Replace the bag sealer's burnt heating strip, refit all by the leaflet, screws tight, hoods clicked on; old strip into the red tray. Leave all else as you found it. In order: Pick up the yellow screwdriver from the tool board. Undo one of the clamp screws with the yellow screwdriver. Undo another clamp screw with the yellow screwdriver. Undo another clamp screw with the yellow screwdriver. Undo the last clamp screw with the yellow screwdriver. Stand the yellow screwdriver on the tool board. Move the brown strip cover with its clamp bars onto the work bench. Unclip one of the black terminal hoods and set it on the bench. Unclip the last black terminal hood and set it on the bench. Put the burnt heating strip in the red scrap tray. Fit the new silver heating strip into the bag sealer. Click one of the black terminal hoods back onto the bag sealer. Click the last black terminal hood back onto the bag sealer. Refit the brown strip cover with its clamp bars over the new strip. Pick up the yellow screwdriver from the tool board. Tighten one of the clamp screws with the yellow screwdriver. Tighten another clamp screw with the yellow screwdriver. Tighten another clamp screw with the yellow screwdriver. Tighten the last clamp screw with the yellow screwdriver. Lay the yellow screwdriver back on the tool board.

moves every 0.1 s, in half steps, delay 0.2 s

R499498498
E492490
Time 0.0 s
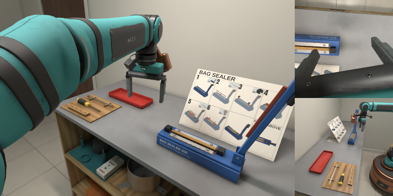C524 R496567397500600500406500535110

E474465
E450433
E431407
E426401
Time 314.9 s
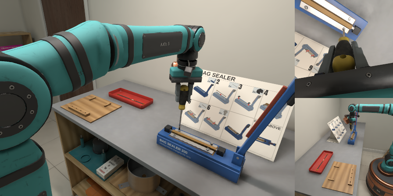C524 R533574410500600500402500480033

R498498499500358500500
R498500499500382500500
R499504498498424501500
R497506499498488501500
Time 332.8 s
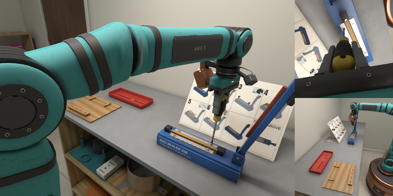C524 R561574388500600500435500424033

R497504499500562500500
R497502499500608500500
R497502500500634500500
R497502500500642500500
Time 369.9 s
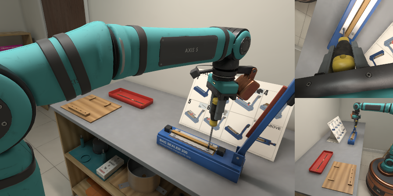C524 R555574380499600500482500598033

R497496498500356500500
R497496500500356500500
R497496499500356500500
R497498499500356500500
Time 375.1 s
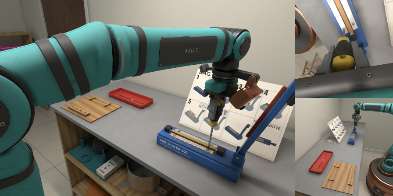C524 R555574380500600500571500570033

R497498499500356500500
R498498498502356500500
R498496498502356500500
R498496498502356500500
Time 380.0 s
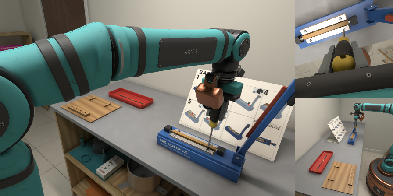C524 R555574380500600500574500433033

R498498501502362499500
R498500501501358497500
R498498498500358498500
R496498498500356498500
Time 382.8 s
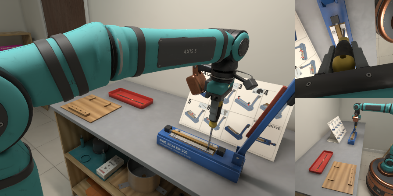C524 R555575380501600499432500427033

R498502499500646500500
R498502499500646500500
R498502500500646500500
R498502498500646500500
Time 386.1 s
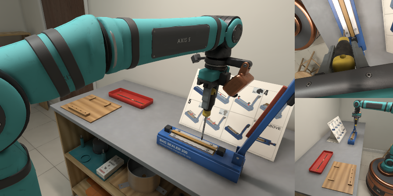C524 R547566385499600500571500570033

R364496577503498503500
R363498578504498504500
R364498579
R364498579504498504500
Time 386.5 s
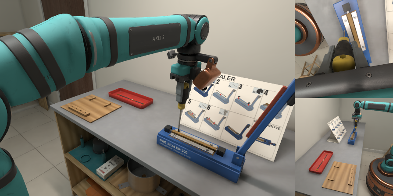C524 R524566399498600501570500571033

R364498578504498504500
R364498578
R363498578504498504500
R364498579
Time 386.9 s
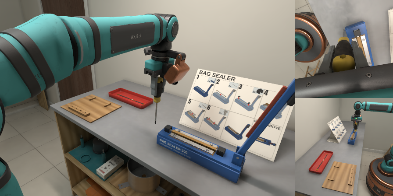C524 R503566411497600503570500572033

R364498578504496504500
R365498579
R365498579
R365496578504498504500
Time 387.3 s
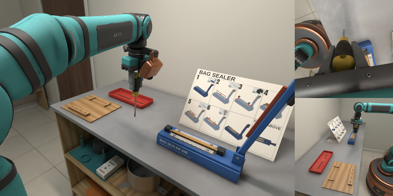C524 R481566424496600504569500573033

R363498579
R364498577503498506500
R364498580503498506500
R365498581503498506500
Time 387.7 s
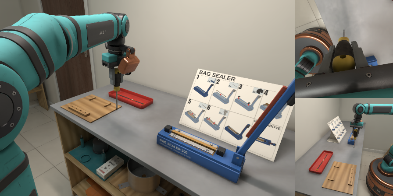C524 R459566437495600505568500573033

R365498581504498504500
R365498578
R365498577504496504500
R369498576
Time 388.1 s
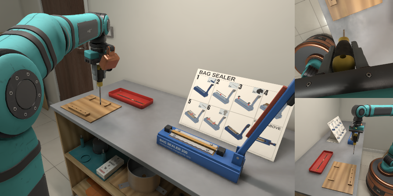C524 R438566450493600507567500574033

R377500573
R394512562503498503500
R418530549
R447556531
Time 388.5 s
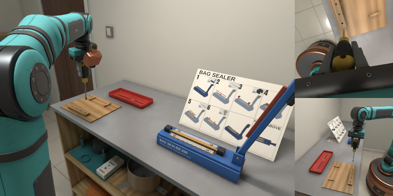C524 R418567462492599507566500575033

R472576517
R488574505501500502500
R497558500
R502532499
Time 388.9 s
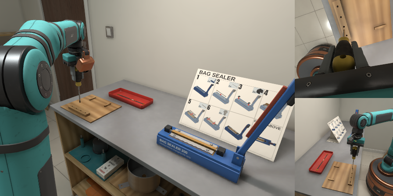C524 R411578466491599508566500575033

hold
hold
hold
hold
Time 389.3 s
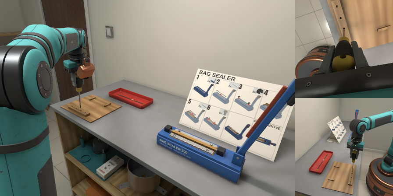C524 R411582466490599508566500575033

hold
hold
R503496495
hold
hold
R503496497
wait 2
R500500497
R499506498
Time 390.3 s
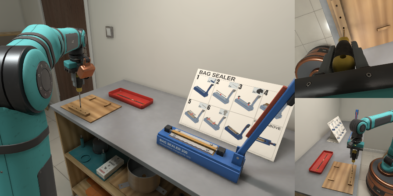C524 R411582466490599508566500575033

R497514500
R496520501
R497522500
R497522500
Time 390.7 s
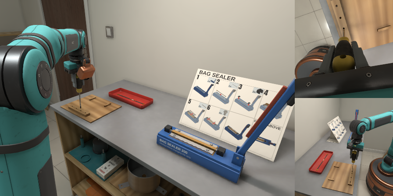C524 R411584466490599508566500575033

R499520498
R500518500
R502514499
R502510499
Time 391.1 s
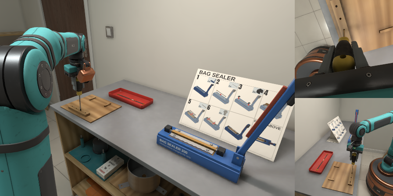C524 R410588467490599508566500575033

hold
hold
hold
hold
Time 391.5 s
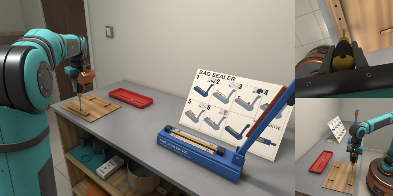C524 R410590467491599508566500575033

R500498497500500500525
hold
hold
hold
hold
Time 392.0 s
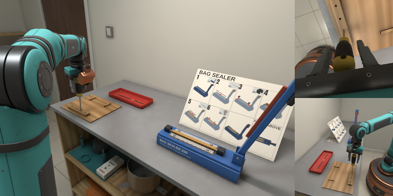C524 R410590467491599508566500575058

hold
R503496497505504503500
R503496497512508505500
R503494497522518510500
R503492497533526513500
R503492497545536521500
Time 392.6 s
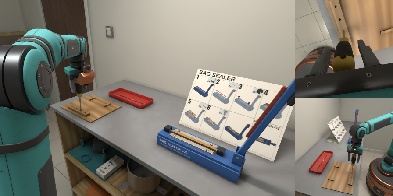C524 R410590467489599512568499574058

R504490496553542529500
R504488495558544535500
R504488495558544539500
R505488496558544543500
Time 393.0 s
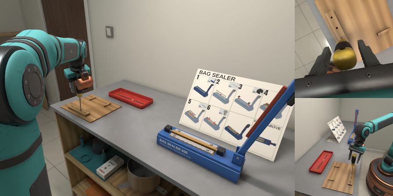C524 R411589467483591537581492558058

R505488496557540546500
R505486494552534545500
R507486494545528542500
R506490494535522534500
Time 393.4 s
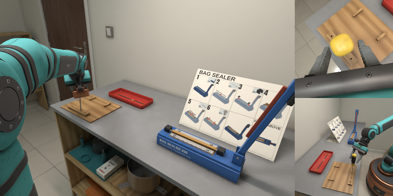C524 R411588467476573564592496538058

R508494496524516522500
hold
R503496497507504506460
R500496498503500503460
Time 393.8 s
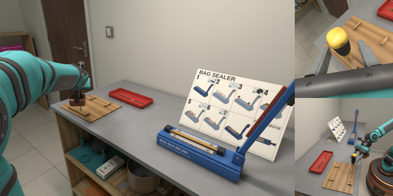C524 R412587466474551582596509525058

R500496498502500500460
R500498498500500500466
hold
hold
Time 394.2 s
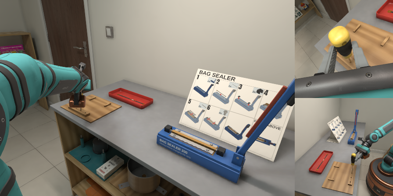C524 R412587466474549583596511524033

hold
hold
hold
R499498498
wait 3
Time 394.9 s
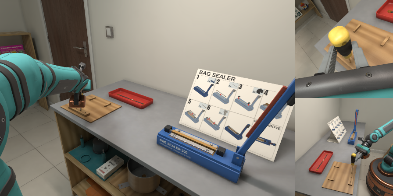C524 R412587466474549583596510524033

R501490496
R503480495
R504462493
R506448491
R503450495500500500500
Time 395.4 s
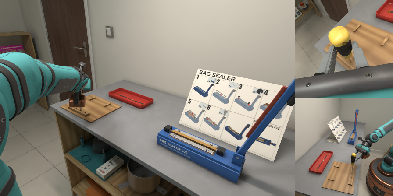C524 R412585466474550583596510524033

R500462500497500495500
R491474510491498487500
R480482522483498475500
R471494540470496462500
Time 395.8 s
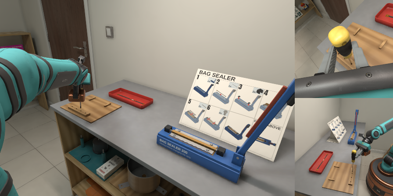C524 R412578466475552582597509524033

R467502556461492451500
R466512566453488442500
R466522572446486440500
R465536569441486438500
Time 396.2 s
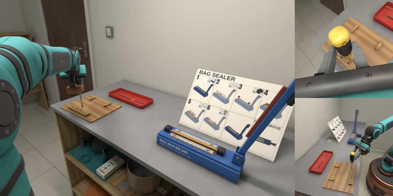C524 R408578472484568572596493528033

R467548567438486439500
R472562562436482443500
R480570557432480446500
R487580547428478452500
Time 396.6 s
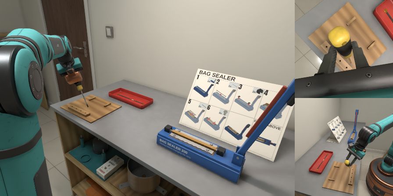C524 R402586485510591541585471543033

R494584538425476458500
R501590527421476463500
R508590519421476468500
R512586511424478474500
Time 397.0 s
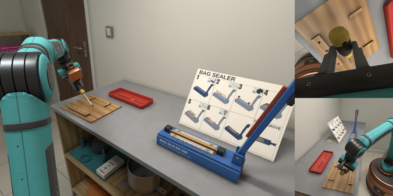C524 R400597492528595510573472562033

R516576502430482479500
R514558498444486485500
R512540495458490490500
R508522494
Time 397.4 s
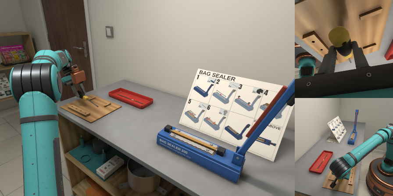C524 R402612494544586474561493579033

R504512495
hold
hold
hold
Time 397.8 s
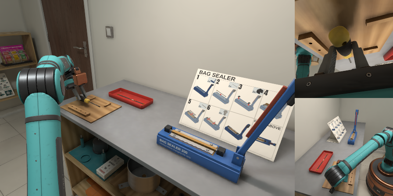C524 R403615493547582466559499581033

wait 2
R502498496
R504502495
R504510492
R504518492500502500500
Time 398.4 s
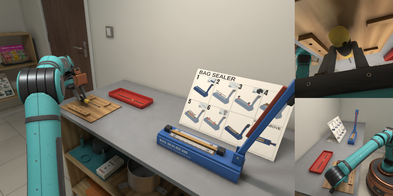C524 R403616493547582466559500581033

R502524493
R502528496
R500524497
R502516499
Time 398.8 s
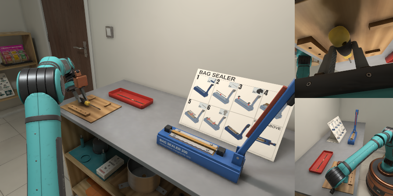C524 R404619493546582466560500580033

R502516499
R502516499498500501521
hold
hold
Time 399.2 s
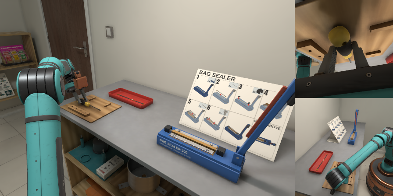C524 R404620493547581466560499580034

hold
hold
hold
hold
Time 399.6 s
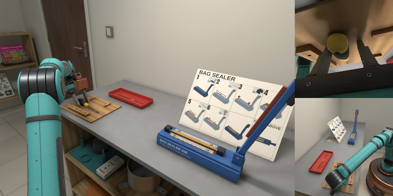C524 R404623493546582465560500580054

R492480503
R483464510501500502500
R473444518504500505500
R470434520508500511500
R478432514518500524500
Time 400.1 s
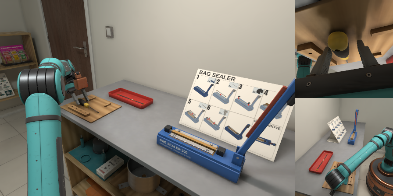C524 R402620494546582466560500580054

R488438507528500537500
R498442501537500550500
R499442498543500558540
R498436494542500556540
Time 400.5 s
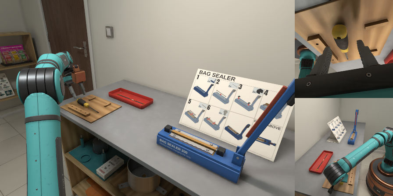C524 R399611496537588472560500580054

R494426489537500547540
R486408478527500533524
R477392469515500521500
R476398468508500511500
